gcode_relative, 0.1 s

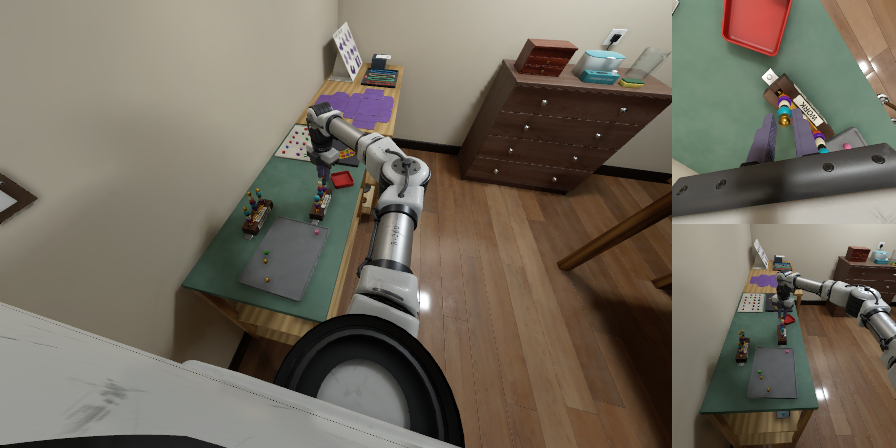R 862 229 113, 0 1 -100, -46 -89 -1, 21. Base. Camera 243 19 656, 60 16 -79, 25 -97 0

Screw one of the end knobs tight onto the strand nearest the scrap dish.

G91 G1 X-0.1 Y-0.1 Z0.5 A0.0 B0.0 C12.4 S20.7
